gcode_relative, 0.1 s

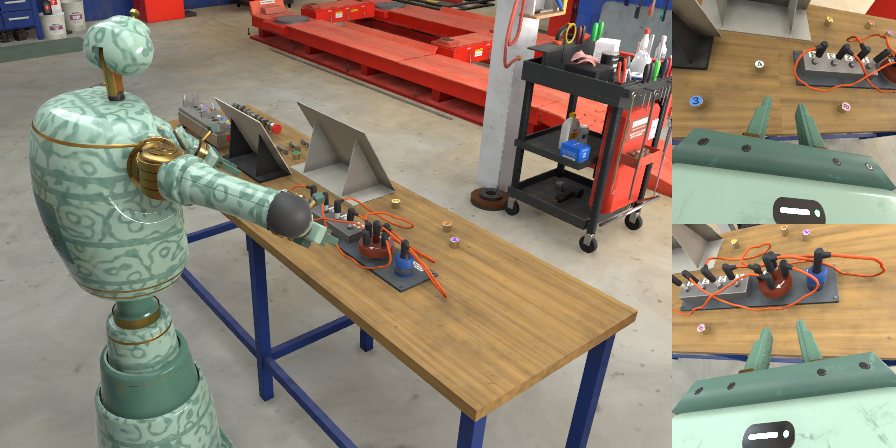R 457 -264 175, 77 16 -62, 20 -98 -1, 34. L 465 273 179, 78 -15 -61, -20 -98 -1, 34. Base. Camera -399 -1480 1038, 51 71 -48, 81 -59 0

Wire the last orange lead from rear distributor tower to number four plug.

M2
